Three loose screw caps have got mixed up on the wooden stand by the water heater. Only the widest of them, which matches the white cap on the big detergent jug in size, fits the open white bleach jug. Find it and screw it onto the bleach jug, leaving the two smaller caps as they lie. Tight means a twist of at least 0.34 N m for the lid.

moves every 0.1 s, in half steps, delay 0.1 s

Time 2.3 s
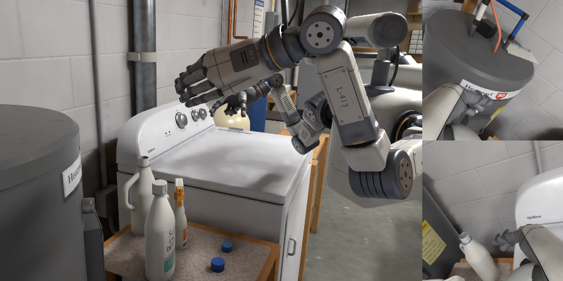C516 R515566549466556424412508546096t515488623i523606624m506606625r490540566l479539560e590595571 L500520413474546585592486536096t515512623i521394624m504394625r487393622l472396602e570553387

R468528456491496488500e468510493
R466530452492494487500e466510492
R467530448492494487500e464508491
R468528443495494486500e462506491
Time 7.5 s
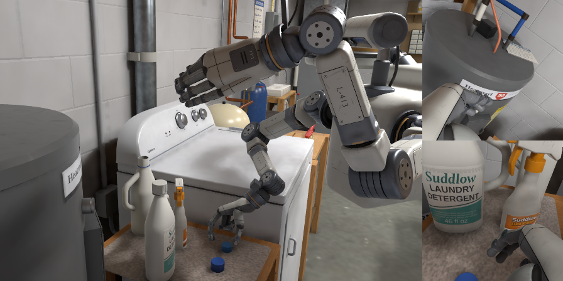C516 R513646482477587455411500545048t516518624i523581625m506581625r490540565l479539559e543587557 L500520413474546585592486535096t515512623i521394624m504394625r487393622l472396602e570553387

R500500500r500500501l500500501
Rm500502500
R500502497t500499500i500499500m500499500
R494518488i500499500
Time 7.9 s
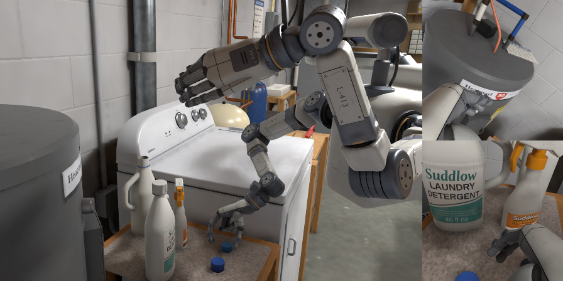C516 R513647482477587455411500545060t515509625i524584625m506584625r490540566l479539560e543587557 L500520413474546585592486535096t515512623i521394624m504394625r487393622l472396602e570553387

R490536477
R489544474
R490540477
R492534481
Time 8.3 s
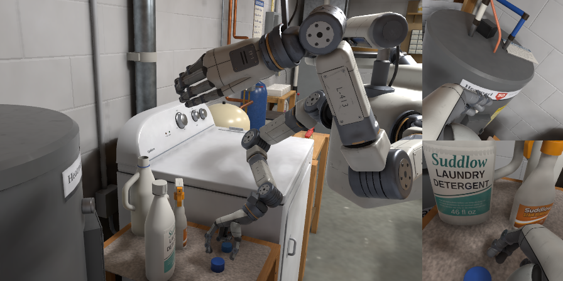C516 R510655477477587455411500545059t515510625i524584625m506583625r490540566l479539560e543593551 L500520413474546585592486535096t515512623i521394624m504394625r487393622l472396602e570553387

R494524485e494510478
R498514493
R498504499
hold
